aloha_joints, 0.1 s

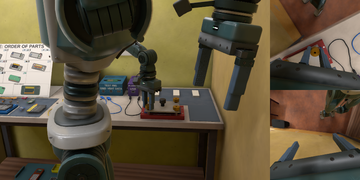R joints 12 133 -15 141 127 -68 28, 223 -331 337, -17 2 -98, -1 100 2, 110. L joints 22 73 -66 128 48 -70 90, 254 288 56, 0 0 -100, -51 86 0, 27. Torso joints 505. Base. Camera 1 -751 500, 18 93 -33, 98 -20 -3
[0.383, 1.266, -1.152, 2.240, 0.843, -1.218, 1.573, 0.25, 0.206, 2.318, -0.257, 2.456, 2.212, -1.182, 0.492, 1.00, 0.505, 0.000, 0.000, 0.000]

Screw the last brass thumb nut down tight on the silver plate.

[0.443, 1.270, -1.220, 2.236, 0.849, -1.203, 1.040, 0.21, 0.206, 2.318, -0.256, 2.455, 2.212, -1.182, 0.493, 1.00, 0.505, 0.000, 0.000, 0.000]
